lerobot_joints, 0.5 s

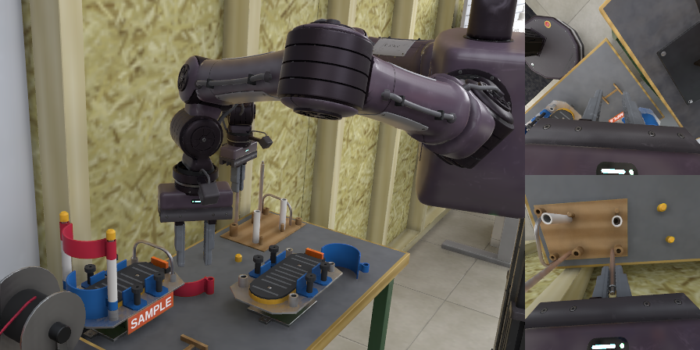R joints 90 33 -125 45 -63 24 123, 618 -373 137, 0 0 -100, 25 97 0, 9. L joints 126 54 -130 110 -74 15 -99, 465 298 278, 0 -1 -100, 87 50 0, 32. Torso joints 780. Base. Camera 114 1161 760, 26 -90 -34, -96 -29 5
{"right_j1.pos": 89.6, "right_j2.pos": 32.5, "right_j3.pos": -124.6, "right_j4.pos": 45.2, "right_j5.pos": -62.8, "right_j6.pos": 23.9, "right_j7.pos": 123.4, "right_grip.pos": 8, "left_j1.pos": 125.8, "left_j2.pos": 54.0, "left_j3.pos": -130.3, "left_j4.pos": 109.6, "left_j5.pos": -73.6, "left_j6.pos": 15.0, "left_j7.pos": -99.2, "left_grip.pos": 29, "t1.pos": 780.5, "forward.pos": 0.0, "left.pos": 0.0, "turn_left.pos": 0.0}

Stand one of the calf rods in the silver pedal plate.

{"right_j1.pos": 94.7, "right_j2.pos": 35.2, "right_j3.pos": -123.2, "right_j4.pos": 51.1, "right_j5.pos": -66.9, "right_j6.pos": 22.1, "right_j7.pos": 123.1, "right_grip.pos": 0, "left_j1.pos": 125.8, "left_j2.pos": 54.1, "left_j3.pos": -130.3, "left_j4.pos": 109.7, "left_j5.pos": -73.6, "left_j6.pos": 14.9, "left_j7.pos": -99.3, "left_grip.pos": 29, "t1.pos": 780.5, "forward.pos": 0.2, "left.pos": 0.1, "turn_left.pos": 0.0}
